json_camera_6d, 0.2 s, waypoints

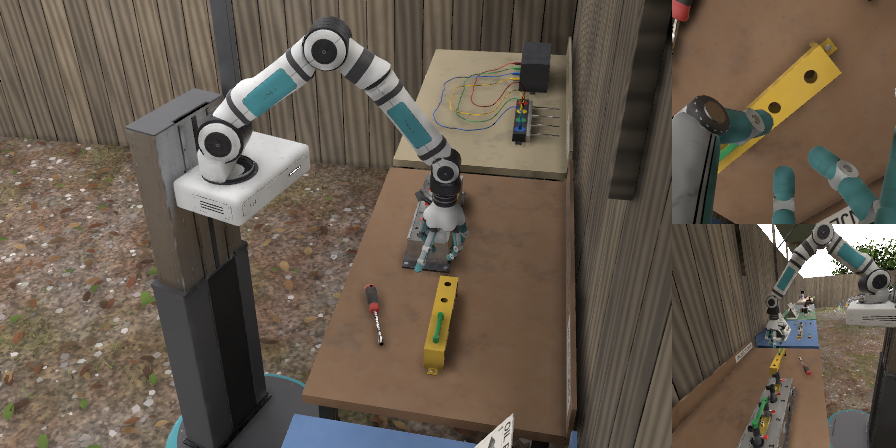R 277 67 1934, 5 83 56, 93 16 -32, 39, tips 0 -27 145, 112 -36 130, 16 22 146, -16 22 146, -110 -36 132. Base. Camera 1346, -5 -83 -55
{"arm": {"position": [0.277, 0.067, 1.934], "rotation": [0.357, -0.540, 0.763, 0.933, 0.163, -0.321], "gripper": 0.039, "thumb": [0.000, -0.027, 0.145], "index": [0.112, -0.036, 0.130], "middle": [0.016, 0.022, 0.146], "ring": [-0.016, 0.022, 0.146], "little": [-0.110, -0.036, 0.132]}, "base": [0.000, 0.000, 0.000]}

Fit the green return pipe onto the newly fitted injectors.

{"arm": {"position": [0.267, 0.103, 1.881], "rotation": [0.316, -0.539, 0.780, 0.947, 0.136, -0.290], "gripper": 0.033, "thumb": [0.000, -0.024, 0.147], "index": [0.112, -0.037, 0.129], "middle": [0.014, 0.019, 0.147], "ring": [-0.014, 0.019, 0.147], "little": [-0.112, -0.036, 0.129]}, "base": [0.000, 0.000, 0.000]}
